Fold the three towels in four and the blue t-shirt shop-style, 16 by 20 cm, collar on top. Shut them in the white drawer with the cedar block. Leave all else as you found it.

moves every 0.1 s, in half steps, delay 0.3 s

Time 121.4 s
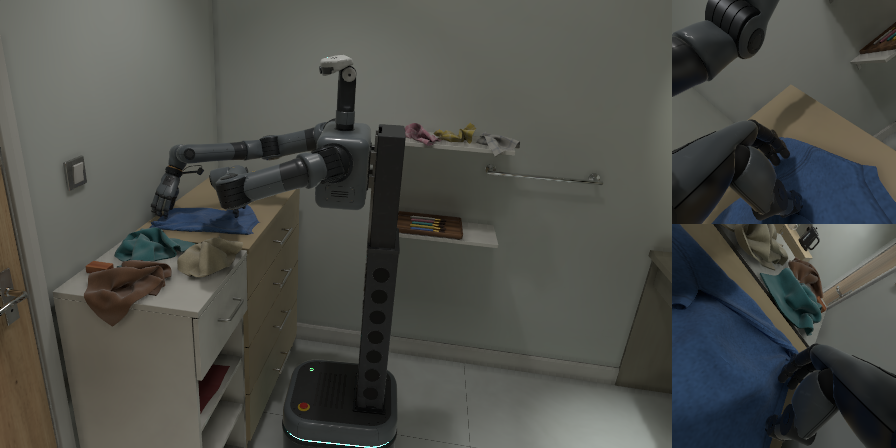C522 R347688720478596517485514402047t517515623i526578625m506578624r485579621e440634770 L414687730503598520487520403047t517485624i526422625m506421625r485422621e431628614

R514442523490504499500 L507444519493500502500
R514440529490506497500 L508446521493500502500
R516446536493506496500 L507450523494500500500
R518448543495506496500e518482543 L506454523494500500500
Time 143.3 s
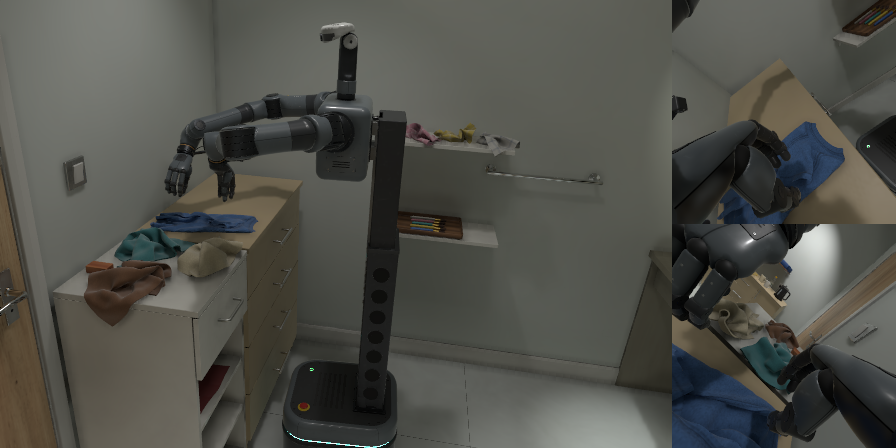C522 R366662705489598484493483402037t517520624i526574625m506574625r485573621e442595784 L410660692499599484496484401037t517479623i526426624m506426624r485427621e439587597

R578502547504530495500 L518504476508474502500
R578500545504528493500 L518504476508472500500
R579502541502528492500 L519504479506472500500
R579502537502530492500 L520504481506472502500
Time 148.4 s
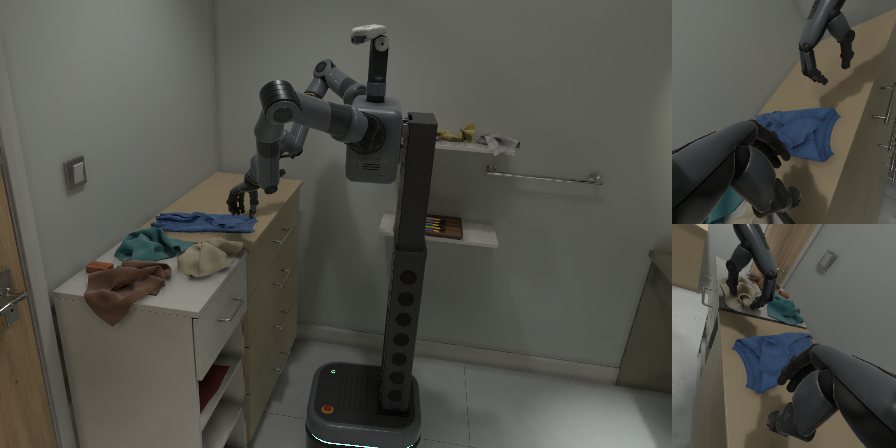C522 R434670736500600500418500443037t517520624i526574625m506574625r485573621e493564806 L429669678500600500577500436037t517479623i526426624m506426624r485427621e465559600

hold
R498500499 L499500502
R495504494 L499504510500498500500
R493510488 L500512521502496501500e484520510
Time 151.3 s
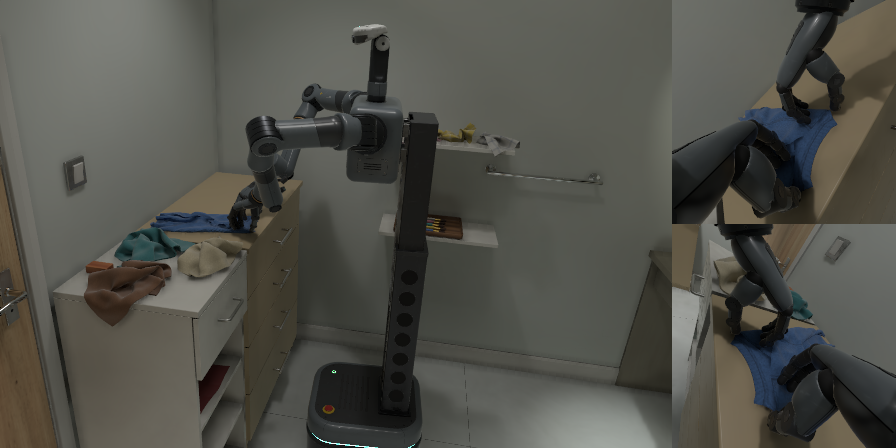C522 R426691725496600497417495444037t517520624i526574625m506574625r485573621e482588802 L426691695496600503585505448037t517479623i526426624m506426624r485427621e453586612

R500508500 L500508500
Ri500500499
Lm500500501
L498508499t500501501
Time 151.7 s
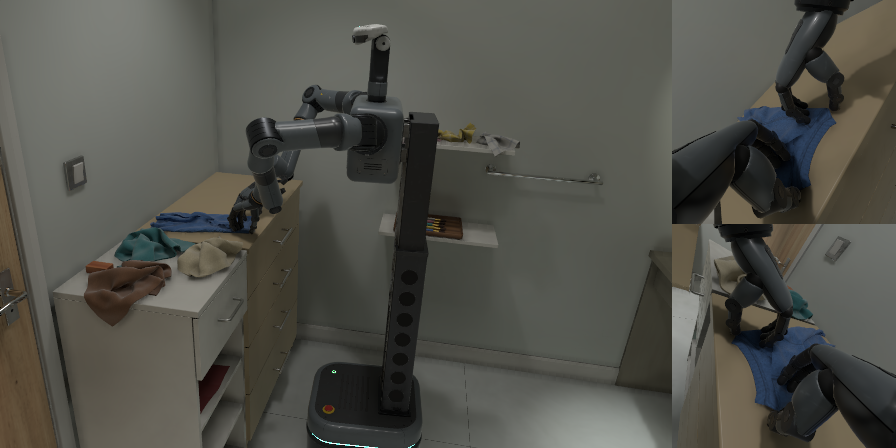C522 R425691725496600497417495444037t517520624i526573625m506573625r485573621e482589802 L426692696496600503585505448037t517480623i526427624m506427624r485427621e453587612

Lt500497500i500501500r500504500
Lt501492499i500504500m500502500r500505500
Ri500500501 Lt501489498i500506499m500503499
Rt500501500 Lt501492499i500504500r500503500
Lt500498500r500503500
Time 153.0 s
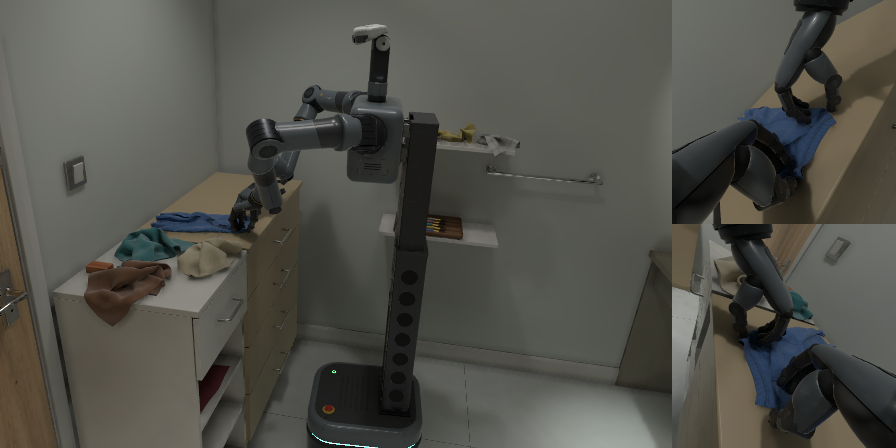C522 R425691725495600497418494444029t517524624i526570625m506569624r485568621e482589802 L426692696495600503585506448013t518464621i525435623m506433623r486435621e453587612

Rt500504500i499493499m500495500r500495500 L501508498t500496500m500504500r500503500
Rt500504500i499493499m500495500 L501510498t500495499i500506498m500504499r500503500
Rt500504500i500498499m500495500r500495500 Lt500494498i499507498m500504499r500504500
R502508507t500504500m500495500r500495500 Li499508498m500504499
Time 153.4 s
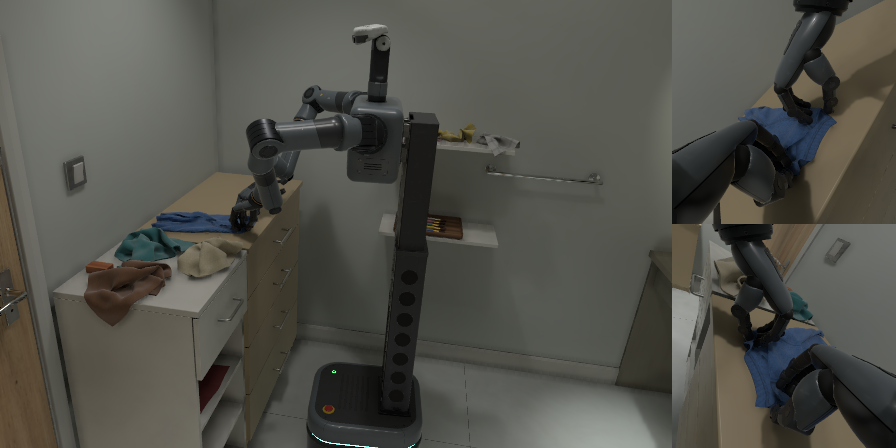C522 R425691724495600496418494444020t517529624i525566625m506564624r486563621e482589802 L426692696495600503585506448002t519456619i525440623m506437623r486438621e453587612

Rt500505500m500495500r500495500 L501508498
R501510504t500505500m500495500r500495500 Lt500494498m500504500
Rt500505500m500499500r500495500 Li499508497r500502500
Rt500505500i500501500r500495500 Lt500493497m500504499
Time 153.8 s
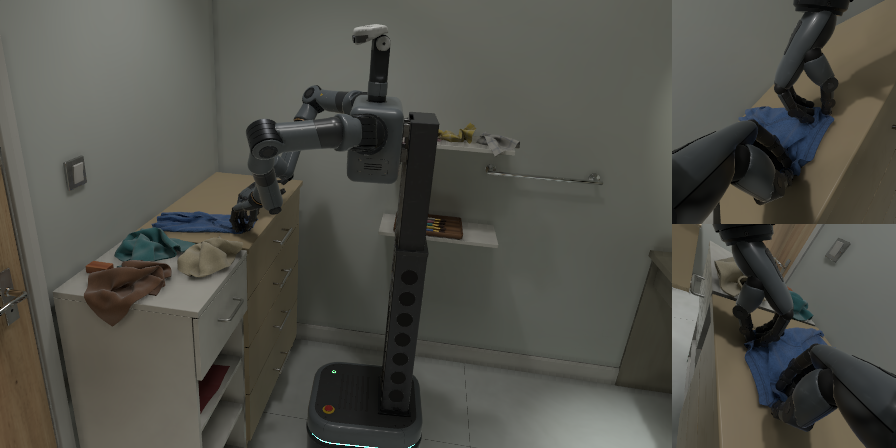C522 R425691725495600497418494444012t517533624i525564625m506559625r487557621e482589802 L426692696495600503585506447000t519456620i525440624m506439623r486441621e453588612

Rt500505500m500501500r500495500 Lt500492497i499509497
Rt500506500r500496500
Rt500506499 Lm500504499
Rr500503500
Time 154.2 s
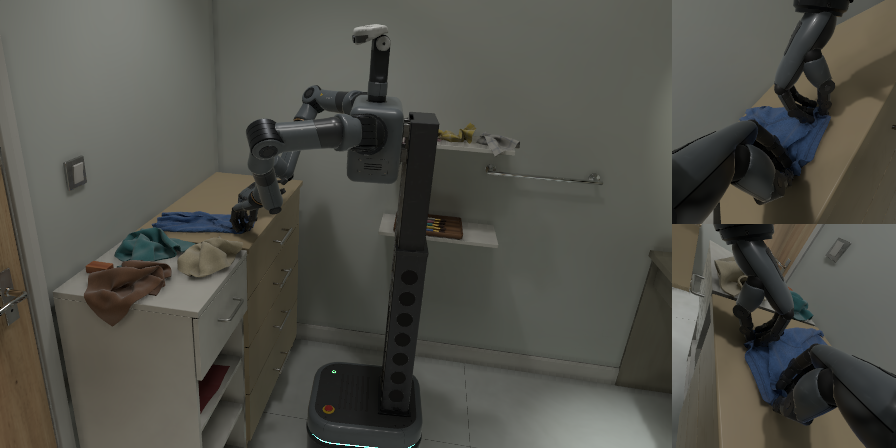C522 R425691724495600497418494444006t517539624i525564624m506558625r487551621e482589802 L426692696495600503585506447000t519456620i525440624m506440624r487443621e453587612

Rt500508497i500496499m500497499r499507500
Rt501515494i499492498m500495498 Lr500501499
Rt502520491i499490497m500493497
Rm500493498r500502500
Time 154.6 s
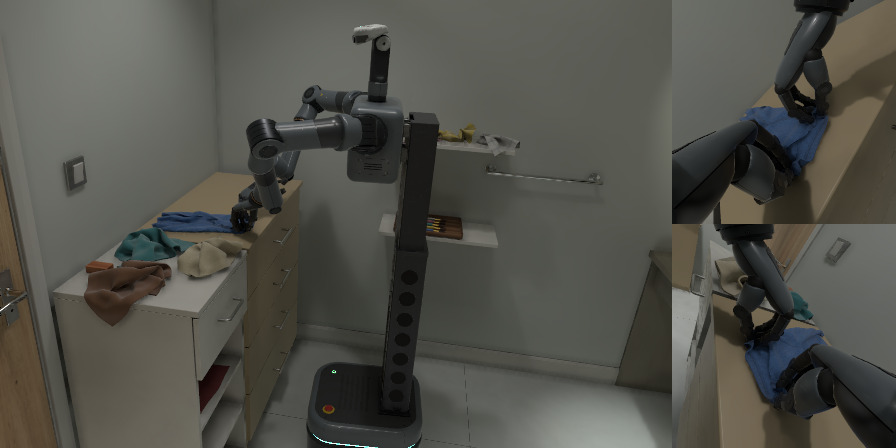C522 R425691725495600497418494444003t517542624i525564624m506559625r487549621e482589802 L426692696495600503585506447000t519456620i525440624m506440624r487443621e453587612

hold
hold
R499510504 L501508498
hold
hold
R500510506
L501510498
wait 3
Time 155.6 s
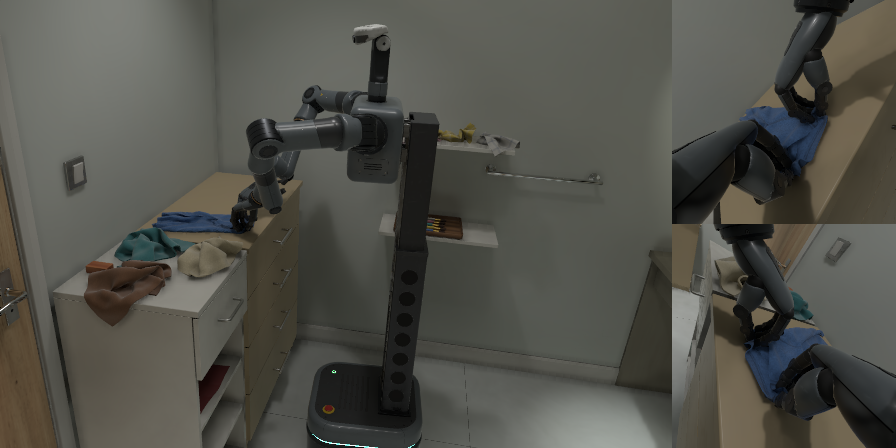C522 R425691725495600497418494444001t517544623i525563624m506559624r487556621e482589802 L426692696495600503585506447000t519456620i525440624m506440624r487444621e453587612

L501508498
hold
hold
L501510498
R501508504
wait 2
R503502505499500502500 L505502497499500502500
R509496505501502504500 L511494497499500504500
R516486503501502509500 L515484498500500508500i499510497
R518476501500500513500 L517474499498500512500
R521468500500500513500 L519466500500500515500t500491497m500504498r500501500
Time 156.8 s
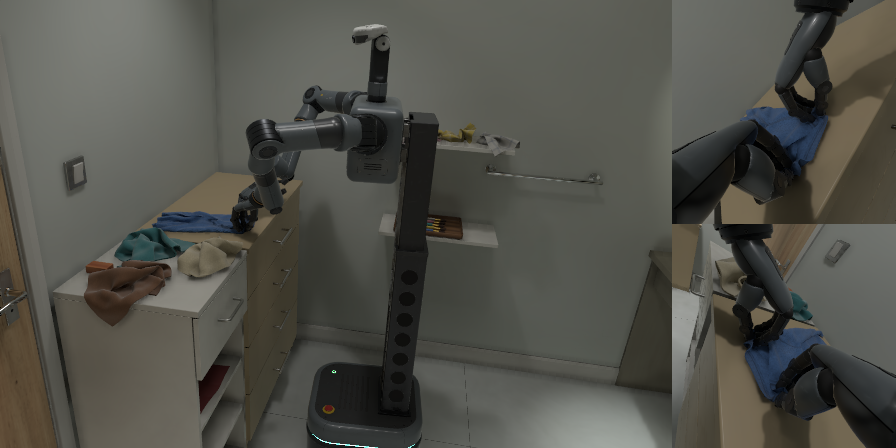C522 R426691725494600497418493443001t517544623i525562624m506559625r487556621e483590802 L426692696494600503585507447000t519456620i525440624m506440624r487444621e454588612

R519466500500500515500 L518464501500500515500e499484496
R513466500500500515500 L512464502500500513500
R506466500499500510500 L506464502498500512500m500505499
R502462501500500506500 L502462499500500508500i499510496
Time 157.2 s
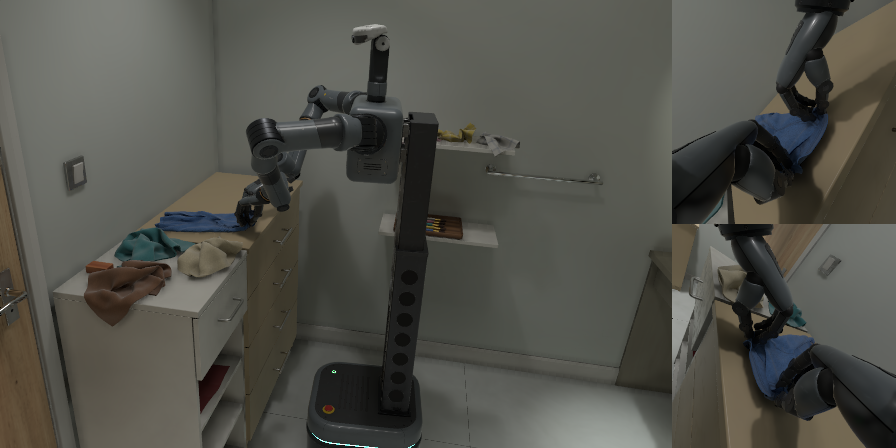C522 R429686725486599497418487444000t517544623i525562624m506560625r487556621e488590806 L429686696486599503584513447000t518456620i525441624m506441624r487444620e454587610

R500460500501500504500 L502460499501500504500
R501460498501500504500e507470504 L502460501499500504500t501490496i499511496m500505498r500501500e503472497
R501460498 L500460500e503466497
R500464500 L500464500e506470495
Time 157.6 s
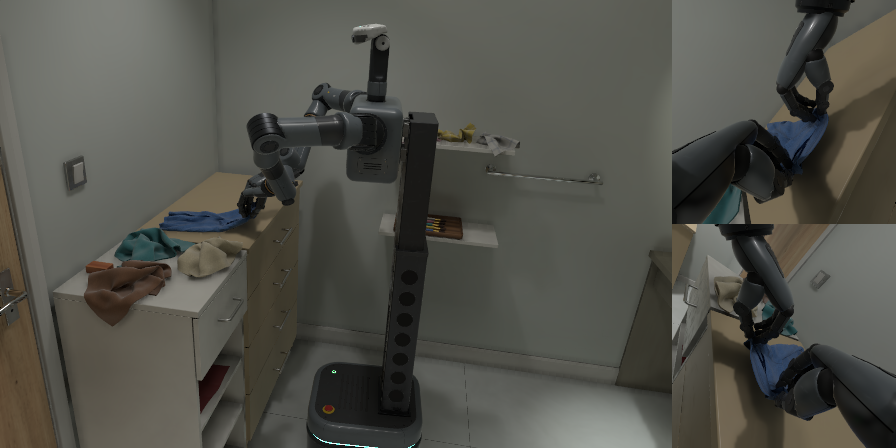C522 R430677725478597497420480444000t517544623i525562624m506560625r487556621e492587809 L431677696477597503582521447000t518456621i525441624m506441624r487445620e455583609

R498468501 L498468501501500498500e507474492
R489472501499500496500 L489472501500500494500e508474494
R480474498499500489500 L479474500500500492500e508470494
R471476499500500487500 L470476497501500490500
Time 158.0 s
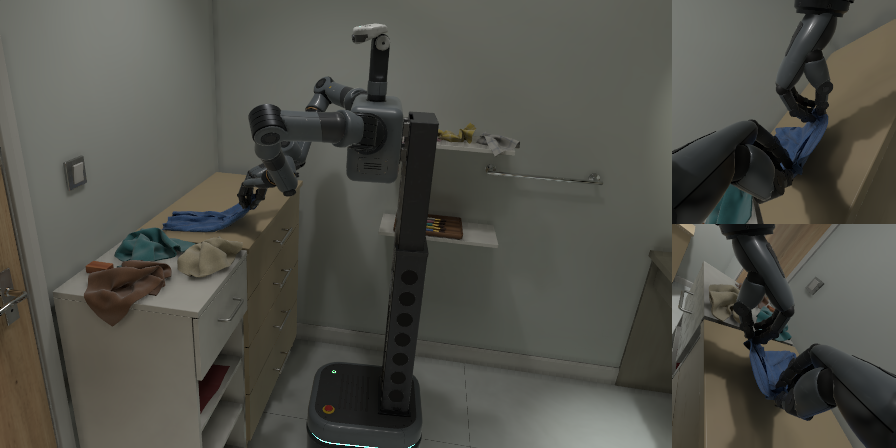C522 R430669725476597497420479444000t517544623i525562624m506560625r487556621e494581810 L431669696476597502582521447000t518456621i525441624m506442624r487446620e456576608

R463476499501500490500 L463478497499500489500
R461482498500500492500 L463482499499500491500
R463484499500500494500 L464486501500500492500
R471490499500500494500 L470490501502500494500
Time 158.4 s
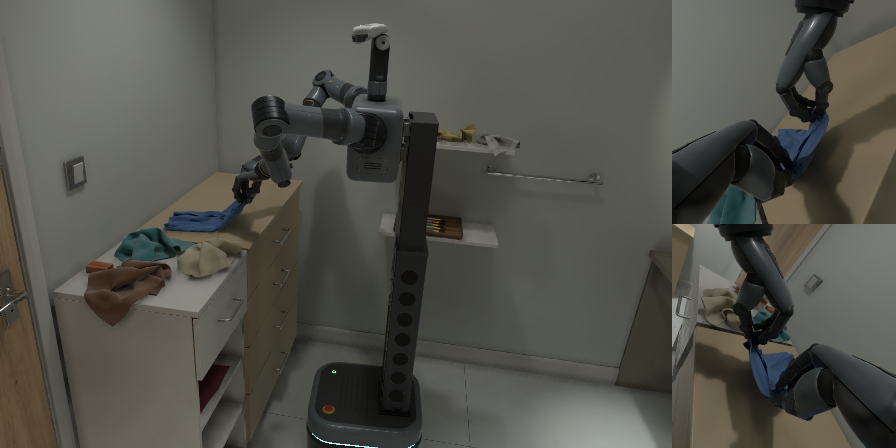C522 R426663725483598497419484444000t517544623i525562624m506560625r487556621e492574808 L426663696483598503583516447000t518456621i525441624m506442624r487446620e458570606

R479494500 L479492500501500496500
R490496499501500498500 L492496500
hold
hold
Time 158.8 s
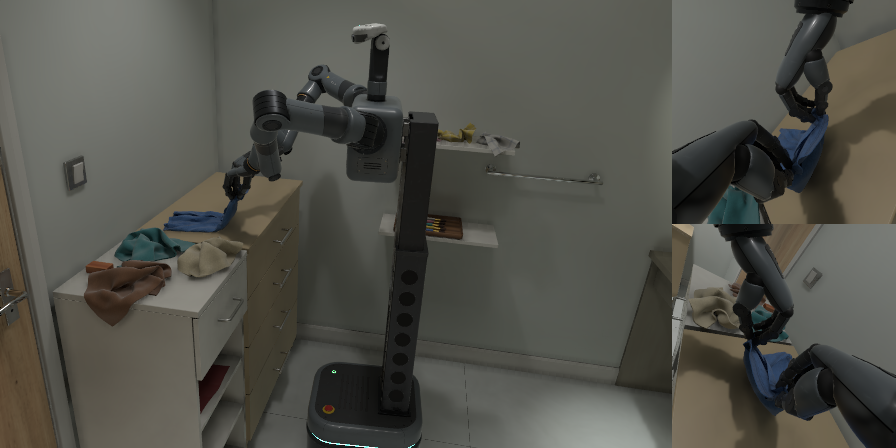C522 R418661725488599497418488444000t516544623i525562624m506560625r487556621e488569804 L419661696488599503584512447000t518456621i525441624m506442624r487446620e459566606

hold
L500500500
hold
Re505508506
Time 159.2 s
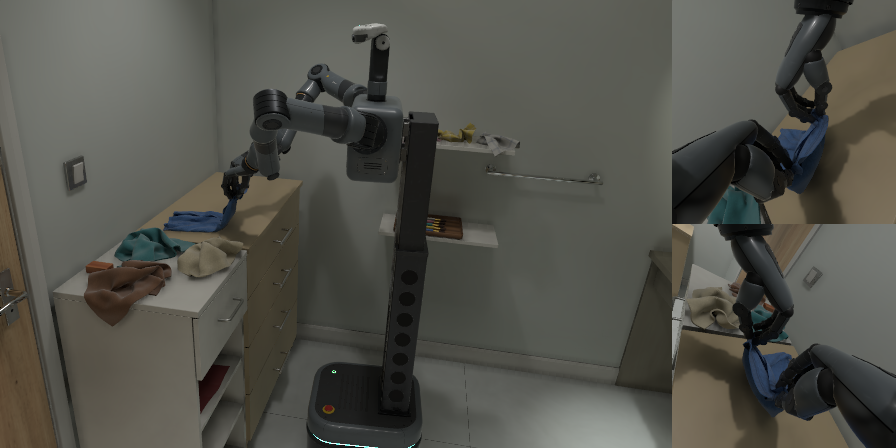C522 R418660725489599497418489444000t516544623i525562624m506560625r487556621e487568803 L418660696489599503584511447000t518456621i525441624m506442624r487446620e459566606

Re507526511
Re513538519
R502500501e516544522
Re517548520
Re514546515
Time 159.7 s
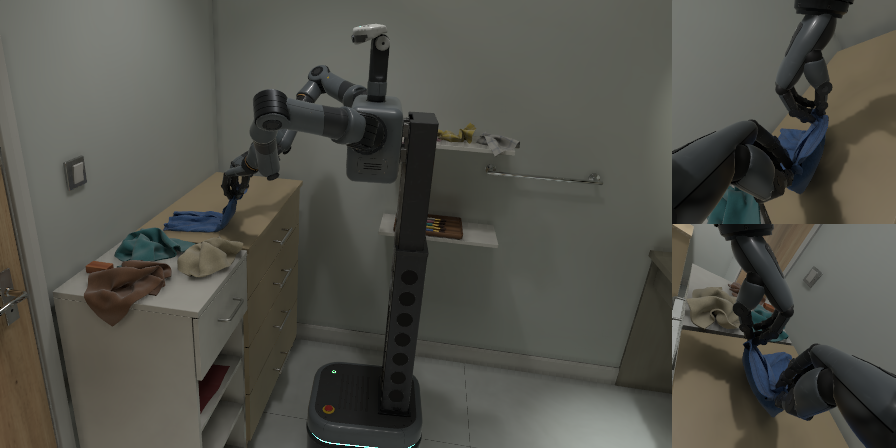C522 R418660725489599497418489444000t516544623i525562624m506560625r487556621e488570805 L418660696489599503584511447000t518456621i525441624m506442624r487446620e459566606

Re516548515
Re517552514
Re517552512 Le499496502
R500500500e515552507
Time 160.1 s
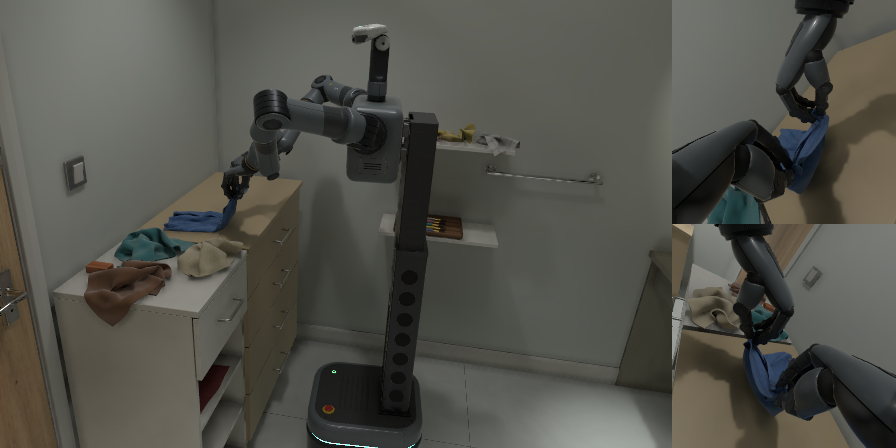C522 R418660725489599497418489444000t516544623i525562624m506560625r487556621e491580809 L418660696489599503584511447000t518456621i525441624m506442624r487446620e459566606

Re517558505
Re520562504
Re519562500
R501500498501500502500e520566496
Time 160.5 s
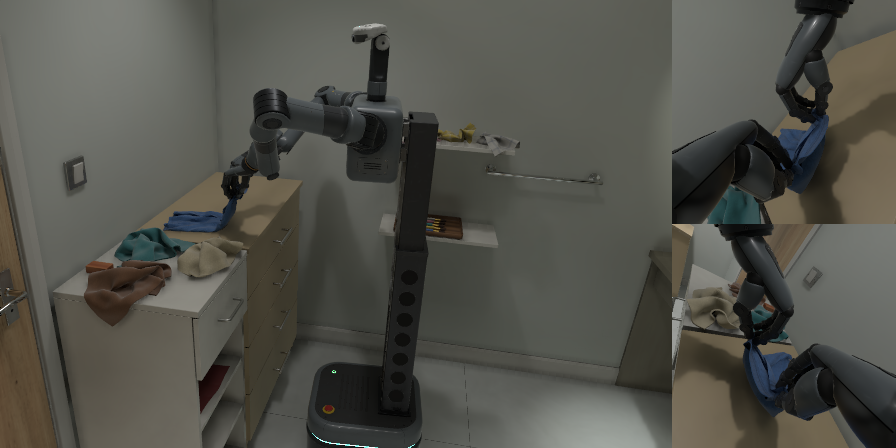C522 R418660725489599497418489444000t516544623i525562624m506560625r487556621e495591811 L418660696489599503584511447000t518456621i525441624m506442624r487446620e459565607

R498500499e515558492 L498500499
R489500501500500500500e499530489 L490500499
R479500500501500498500e486508490 L479500500499500498500
R467498498501500496500 L468500501499500496500
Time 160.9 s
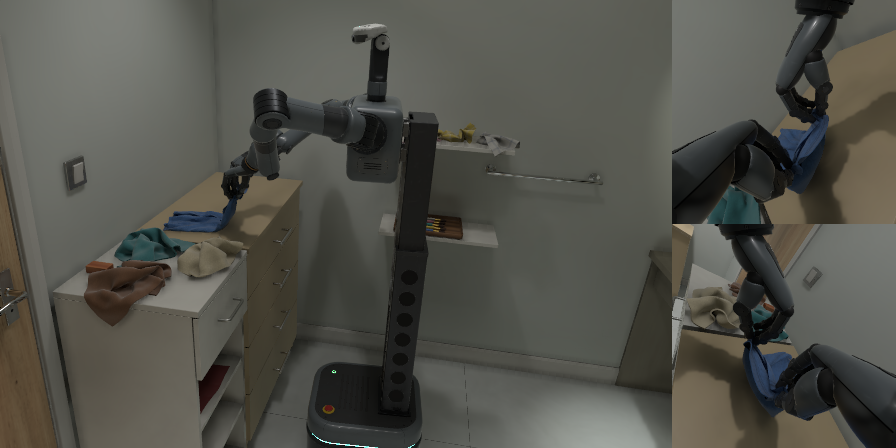C522 R418660725489599497418489444000t516544623i525562624m506560625r487556621e499605811 L418660696489599503584511447000t518456621i525441624m506442624r487446620e459566607

R461498498499500496500 L460500500501500496500
R459500498499500496500 L456500499501500496500
R458500500499500496500 L456500499500498494500e494488521
R456498499499500496500 L456498501e492488525
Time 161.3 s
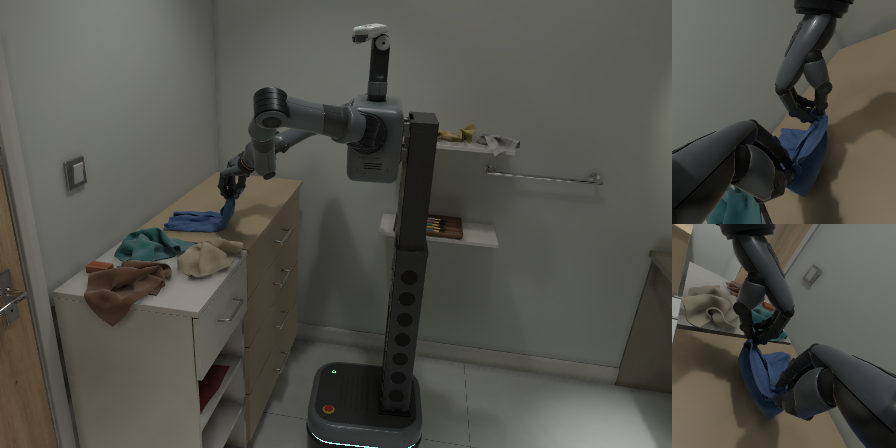C522 R414660725490599497418490444000t516544623i525562624m506560625r487556621e497609809 L414660696490599503584510447000t518456621i525441624m506442624r487446620e458565608

R458498500501500496500 L458496502499500496500e493492523
R458498502501500496500 L458500500500500494500e493494523
R456498499499500496500 L456500499e494490525
R456500499499500496500 L456500499501500496500
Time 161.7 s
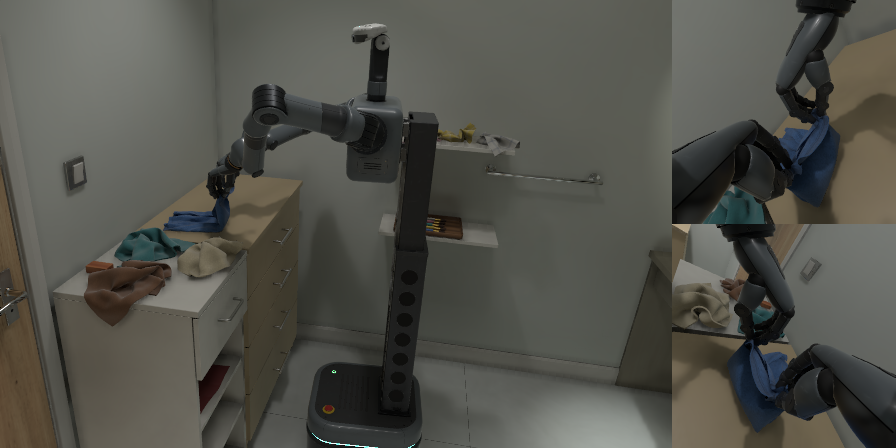C522 R404660724494600496418493444000t516544623i525562624m506560625r487556621e491608805 L405660696494600503585507448000t518456621i525441624m506442624r487446620e457563612

R458502500501500496500 L458502500
R458506500501500496500 L458504500501500498500
R458510500 L458510500499500496500e490508526
R458516502501500498500 L458514500e488516526
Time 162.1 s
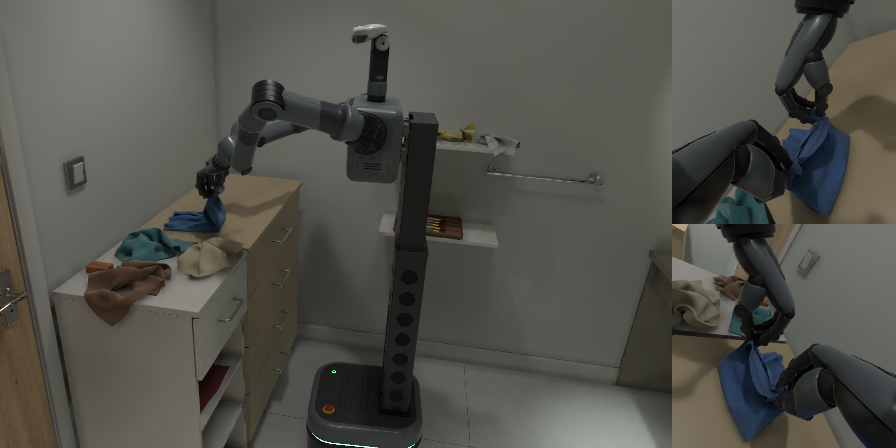C522 R396660724498600497418496444000t516544623i525562624m506560625r487556621e484607799 L397661696497600503585504448000t518456621i525441624m506442624r487446620e455561618

R460518502499502498500 L460518500501500498500e487524523
R460520502499502498500 L460522500499498498500e487524527
R460522500501500496500 L460522500499500496500e489524530
R462524501 L462522501e489526530
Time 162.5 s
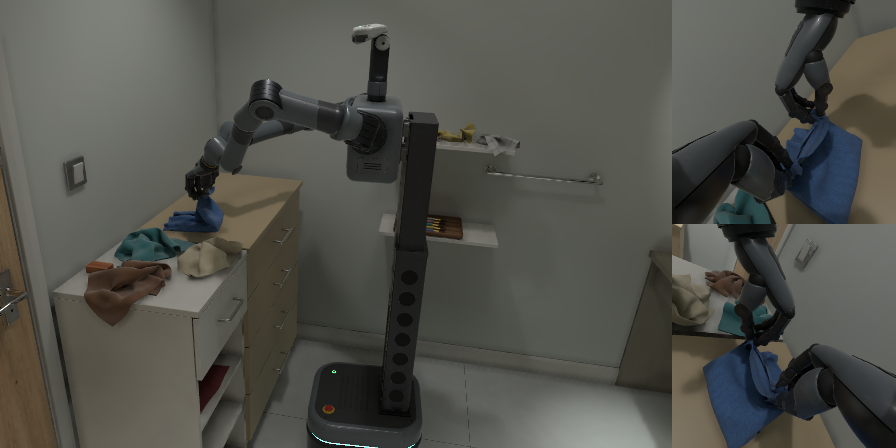C522 R386663724501600497418499443000t516544623i525562624m506560625r487556621e478608793 L386663696501600503585501447000t518456621i525441624m506442624r487446620e453563624

R464522501501500498500 L464522501501500498500e490530526
R466522500 L465524500501498498500e490534524
R466524500501500498500 L466524500499498498500e491544516
R466526500 L466526500499500498500e493554510
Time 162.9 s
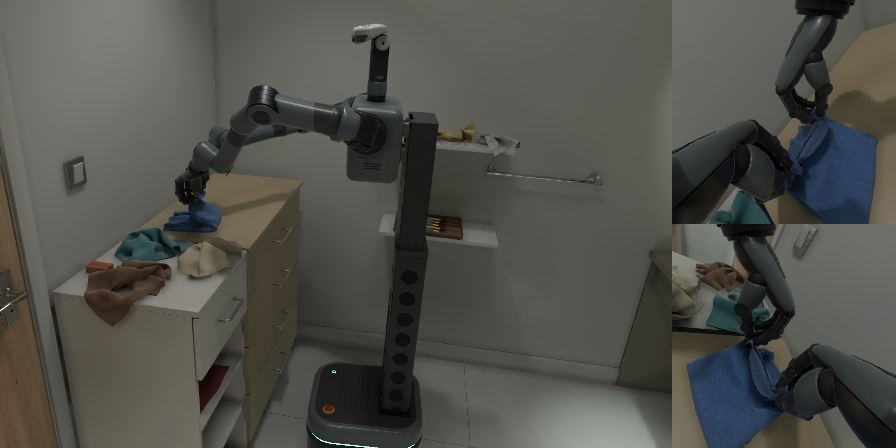C522 R377668725504600497417502444000t516544623i525562624m506560625r487556621e472609785 L378668696504600503585498447000t518456621i525441624m506442624r487446620e451568631

R469530499501502498500 L468530496
R469532499501502498500 L469532499501500498500
R471532499501500498500 L473532500501500498500
R475530501501500498500 L477530499
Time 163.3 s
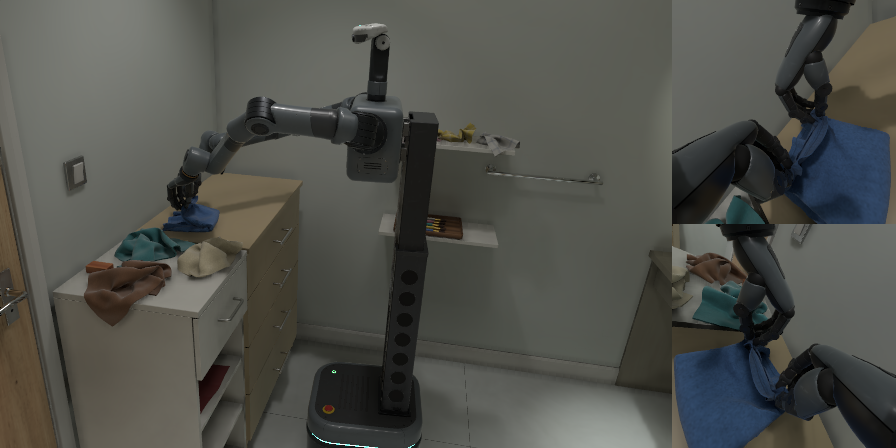C522 R370674725506600497418503443000t516544623i525562624m506560625r487556621e468610775 L370674696506600503585496448000t518456621i525441624m506442624r487446620e449578634

R479524500 L482524499498500499500
R487516500 L486518498
R494510500e491484433 L492512500500500500500
R499506502e493486454
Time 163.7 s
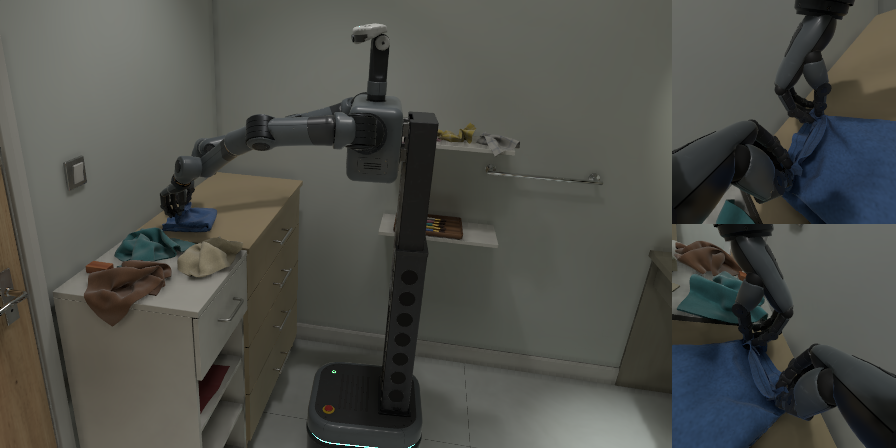C522 R364681724508600497418505444000t516544623i525562624m506560625r487556621e463610760 L364681696508600504585495448000t518456621i525441624m506442624r487446620e448590638

Re496494484
L500500500
hold
hold
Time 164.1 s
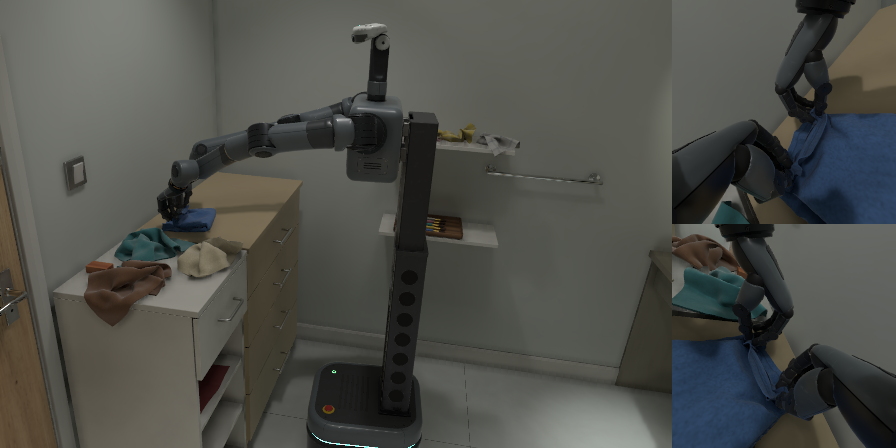C522 R362683724509600497418505444000t516544623i525562624m506560625r487556621e461608747 L362684695509600503585494448000t518456621i525441624m506442624r487446620e449595641

R498500499 L498500499499500502500
R496502499501500502500 L496500501501500504500
R492502498500500506500 L494500500500500506500
R490502499500500508500e499508510 L492500500500500508500
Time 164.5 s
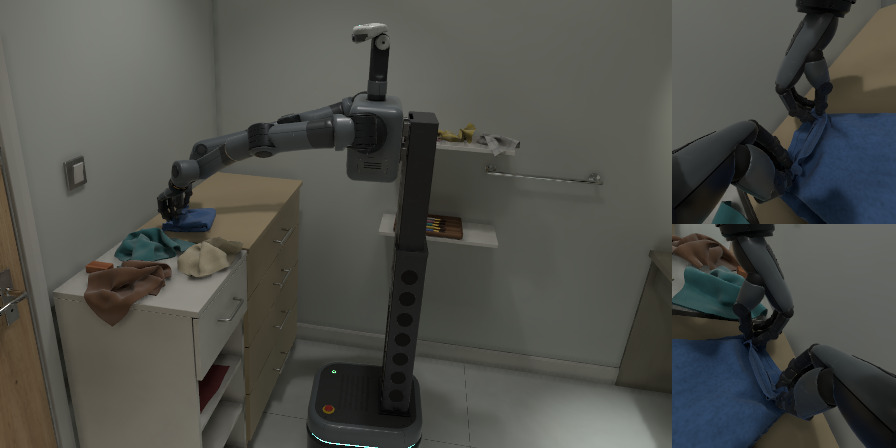C522 R362684724508600497418505444000t516544623i525562624m506560625r487556621e461607746 L362684695509600503585494448000t518456621i525441624m506442624r487446620e449595641

R490502499500500508500e501510517 L490500499501500511500
R489502501499500510500e500510521 L487502500501500511500
R488502498499500510500e502508513 L487500500500500508500
R490502499501500509500e501506502 L490502499500500508500
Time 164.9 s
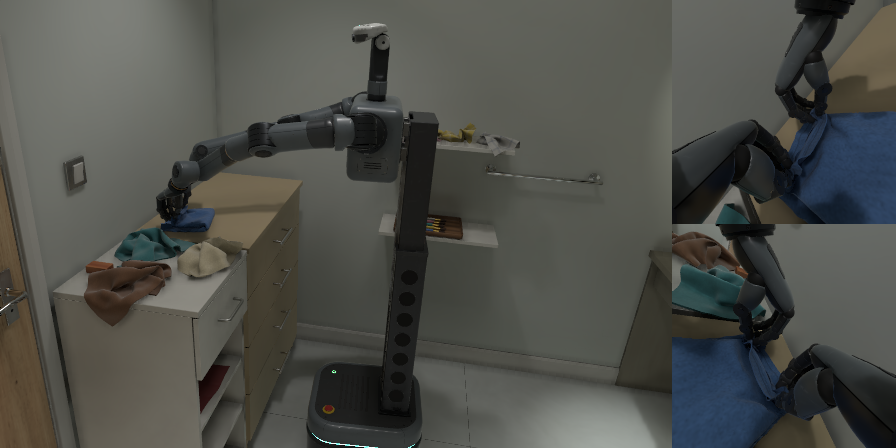C522 R361684724505600497417502444000t516544623i525562624m506560625r487556621e462608747 L361684695504600503585498448000t518456621i525441624m506442624r487446620e449595641

R492500498500500506500e501502496 L492500498500500508500
R494498498501500504500e500500494 L496500499
Re499500496 L498500499
hold
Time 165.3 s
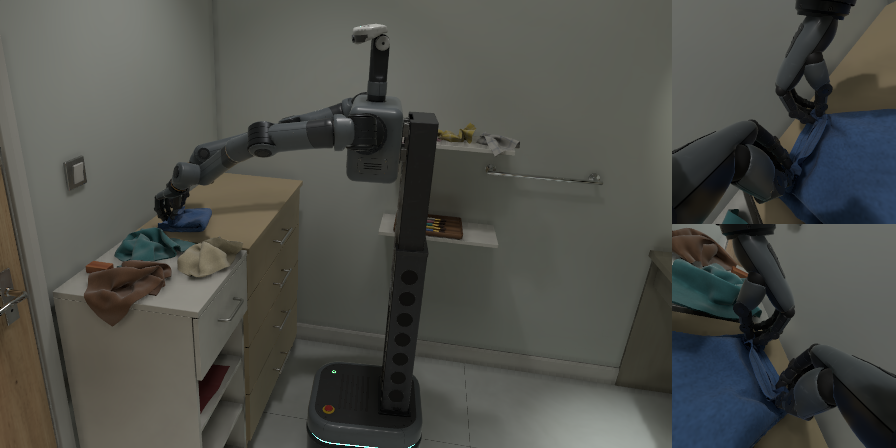C522 R358684724498600497417497444000t516545623i525562624m506560625r487556621e462610750 L358684695497600503585504448000t518456621i525441624m506442624r487446620e449595642

hold
hold
hold
R498500499499500502500t503517493m500493497 L500500500501500502500
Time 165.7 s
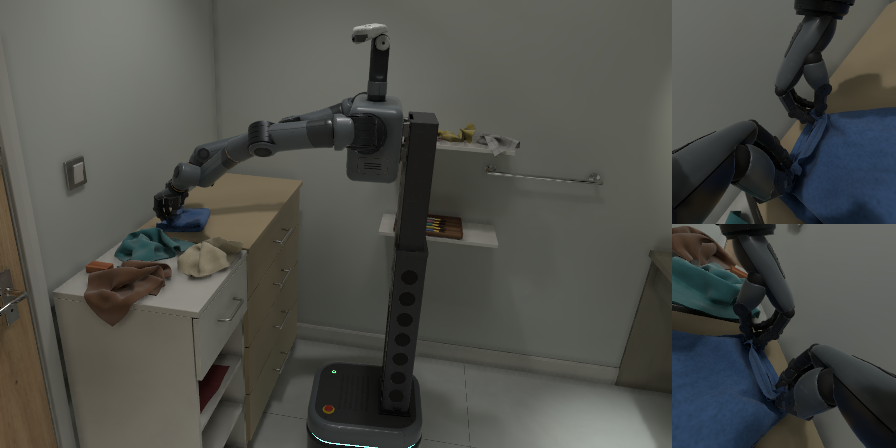C522 R357684724496600498418495444000t516545623i525562624m506560625r487556621e462610749 L357684695495600503585505448000t518456621i525441624m506442624r487446620e449595642

R496500501499500504500t502508496i500496499m500498498r500504500 L500498500501500504500t500498499i500505498m500500499r500495501
R496498501498500506500t501490500i500505500m500507499r499512500 L499498498500500506500t499512502i501494500m500491500r499487501
R498498499500500506500t500477501i501510501m500513500r499511500 L498498499500500506500t499522503i501487500m500486500r498483500e500504485
R499498502500500508500t500475501i501512501m500513500r499513500 L499498502500500508500t499523503i501485501m500487501
R500498500500500508500i501507501m500508500 L502500501500500508500t499514501i501491500r499492500
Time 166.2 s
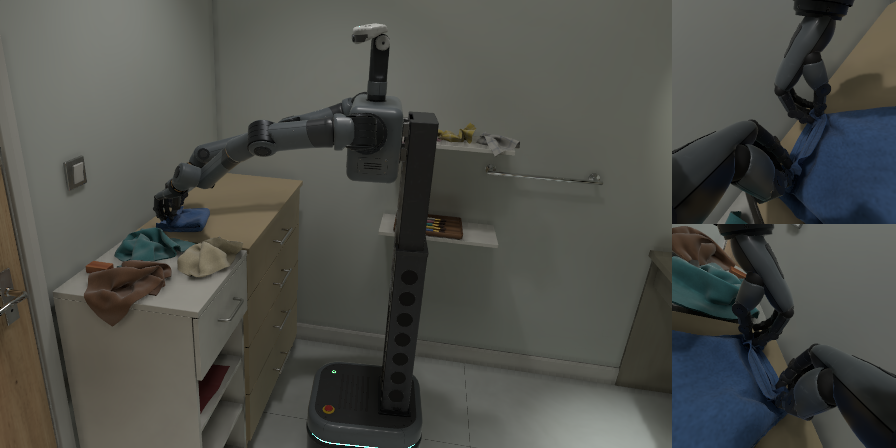C522 R356684724494600497418494444000t516544623i525562624m506560625r487556621e462610749 L357684695494600503585507448000t518457621i525441624m506442624r487445621e449594642

R500498500500500508500t500493500m500502500 L501500498501502509500i500497500m500497500
R499498498500500508500t500499500r500502500 L498498499501502509500t500501500
R500500500500500508500 L499498498501500509500
R500498500498500508500 L500498500500500506500
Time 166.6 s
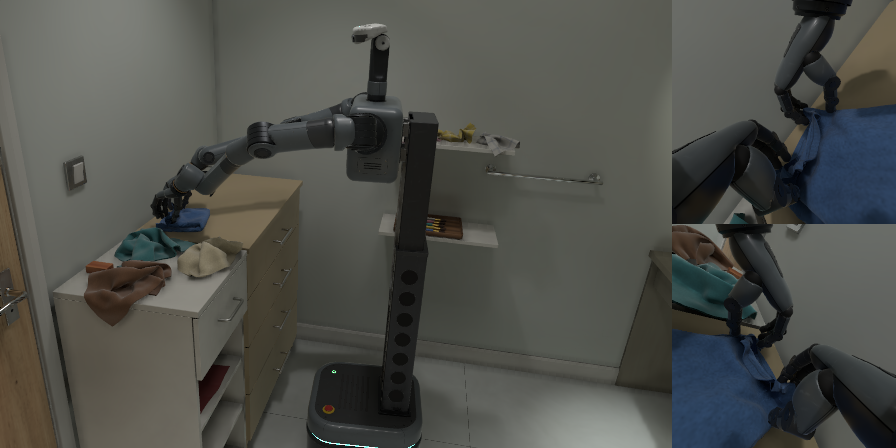C522 R356684724489599497418489444035t517521624i526573625m506573625r485571621e464612757 L357684695488599503585511448035t517479624i526427624m506428625r485428621e449595638

R500498500498500506500 L498498499501500504500
L499498502501500504500
hold
L501500498
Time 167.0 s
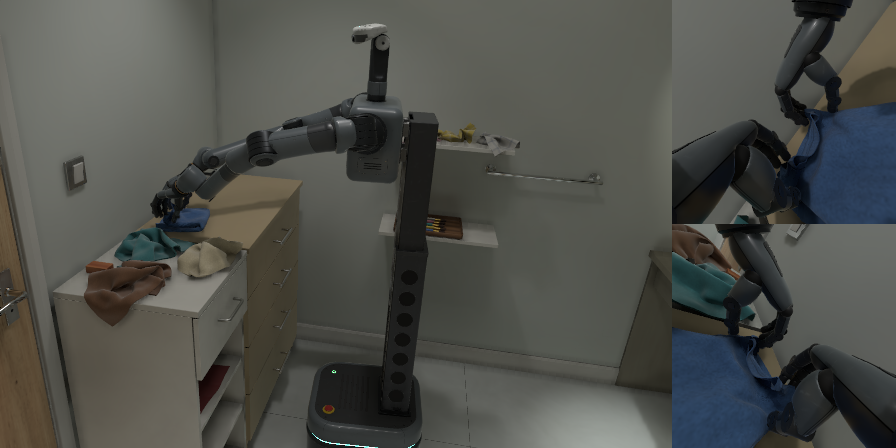C522 R355683724483598496419484444037t517520624i526573625m506573625r485573621e465614762 L356683695482598503583517447037t517480624i526427624m506427625r485427621e450600633

hold
hold
hold
hold
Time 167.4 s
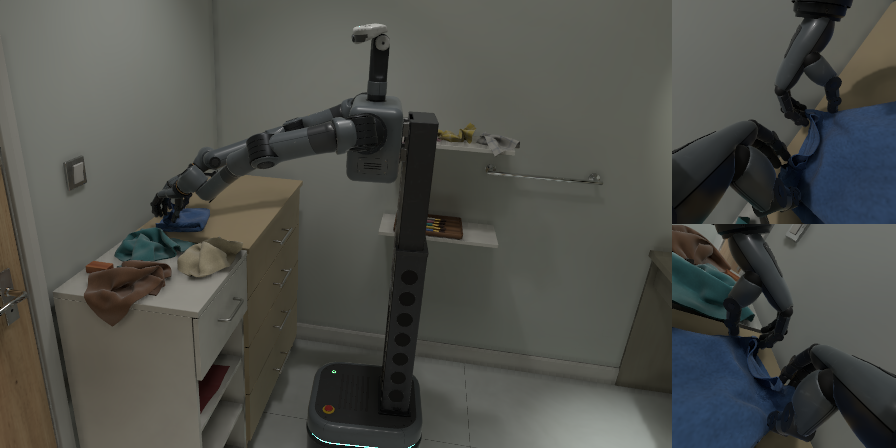C522 R355683724482598496419483444037t517520624i526573625m506573625r485573621e465614763 L356683695480598503583518447037t517480624i526427624m506427625r485427621e450601632

R491490501500500506500 L492492500500500506500
R482480503500500513500 L482482499499500510500
R481472507500500519500 L479474494499500516500
R487466509500498521500 L486466491500500519500
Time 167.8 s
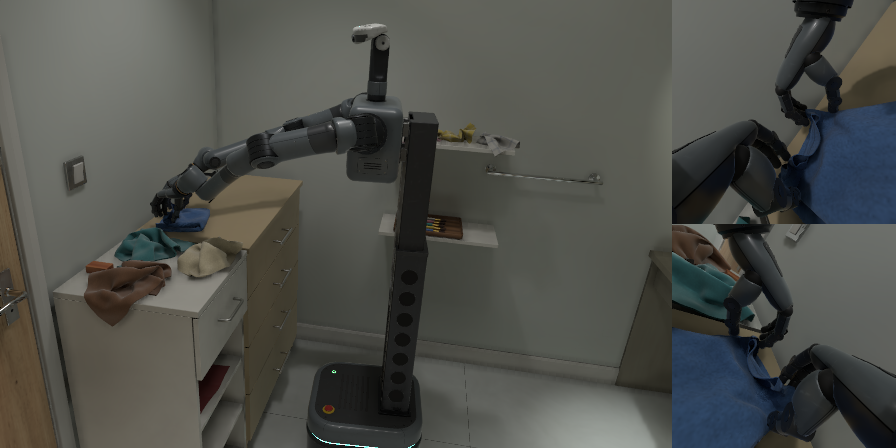C522 R355683724482598496419483444037t517520624i526573625m506573625r485573621e465614763 L356683695480598503583518447037t517480624i526427624m506427625r485427621e450601632

R503460518500498515500e513494554 L501458484500498513500
R518452524 L516450482
R533452535 L532450478
R542456540 L542456478
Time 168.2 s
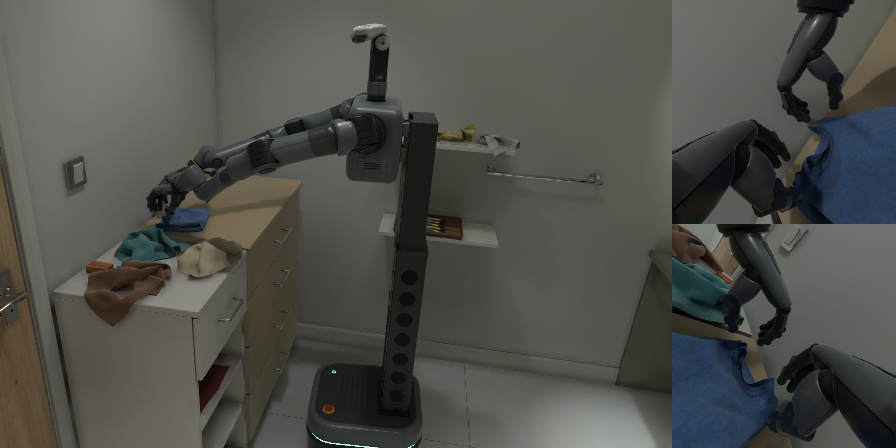C522 R351679725471596496421475444037t517520624i526573625m506573625r485573621e466614766 L352679694471596503581526447037t517480624i526427624m506427625r485427621e452605628

R544464541499500498500 L542466478
R543474536499502496500 L540478479501502496500
R542482532498502493500 L536490480502502492500
R545486531497502491500 L534494479503504490500e512468468
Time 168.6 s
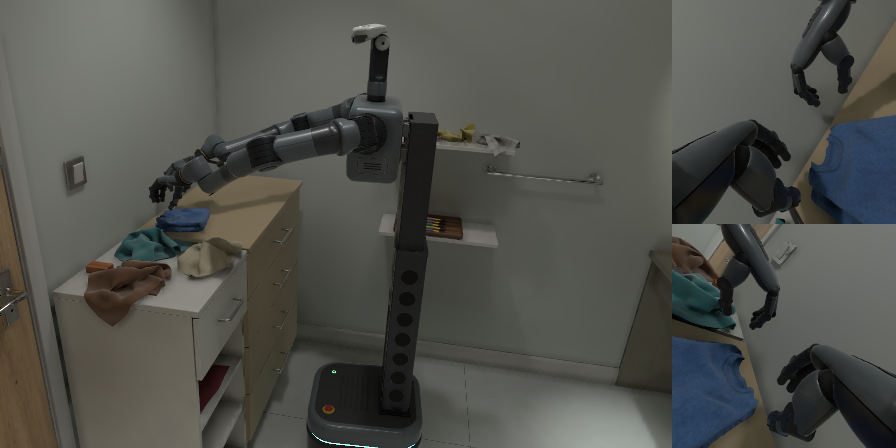C522 R357667732467594496423471443037t517520624i526573625m506573625r485573621e472612782 L358667689467595503580529448037t517480624i526427624m506427625r485427621e453598616

R547490529497502491500 L536494480503504490500
R552490527497502491500 L535494481503502490500
R557490526497502491500 L537496482501502490500
R559490525497502491500 L537496482501504490500
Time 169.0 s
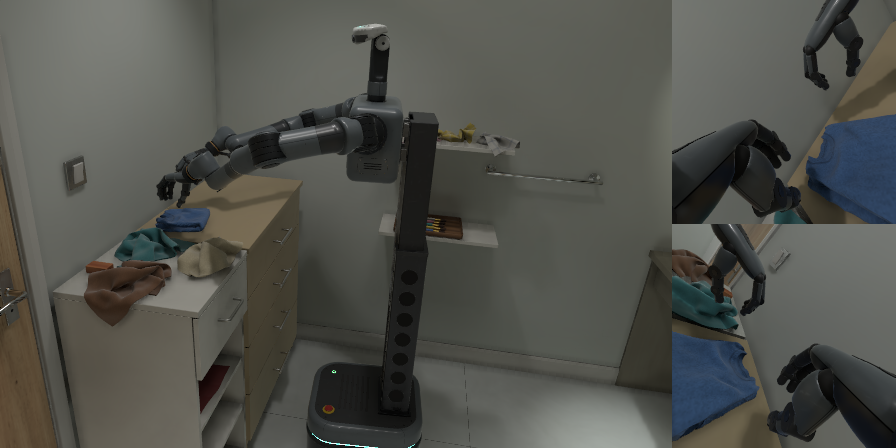C522 R367663740471596496421473445037t517520624i526573625m506573625r485573621e479609794 L366664685471596505580527447037t517480624i526427624m506427625r485427621e456593607

R564494522495504490500 L535496481503504490500
R565494520497504491500 L534496483503504490500
R559496518497502491500e542472534 L532498485502502492500
R554498515497502491500 L529500486502502494500
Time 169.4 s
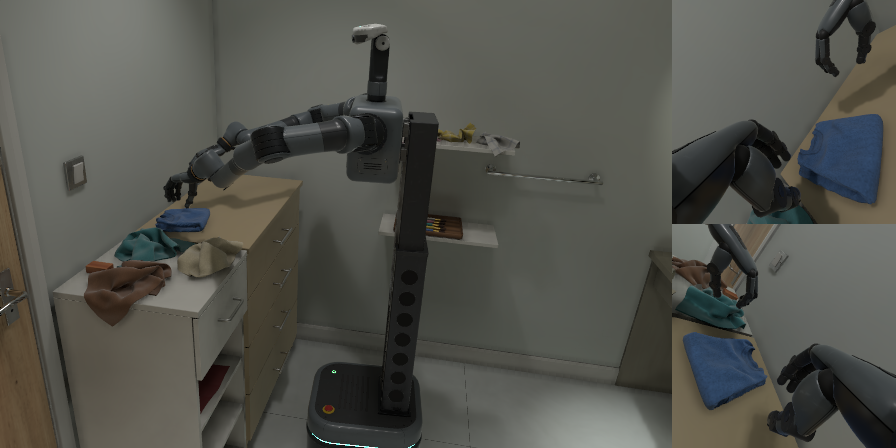C522 R377661745476597494419476447037t517520624i526573625m506573625r485573621e488607803 L373663681477597506581523446037t517480624i526427624m506427625r485427621e459588601

R543500511 L522500490502502494500
R529502507499500496500 L512500493
R514502502 L507500498
R504502501 L502500499501500498500
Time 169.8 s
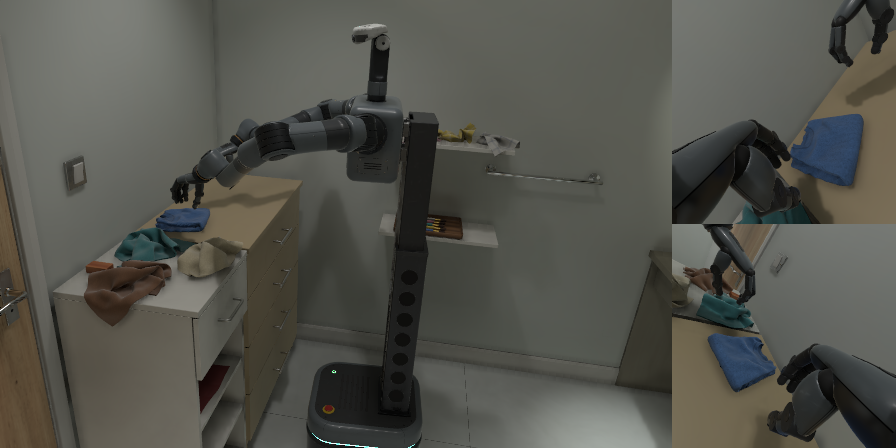C522 R392660750483598492416481450037t517520624i526573625m506573625r485573621e498602811 L382662678483598509581519444037t517480624i526427624m506427625r485427621e462584596

hold
hold
L500500500
Le502510494
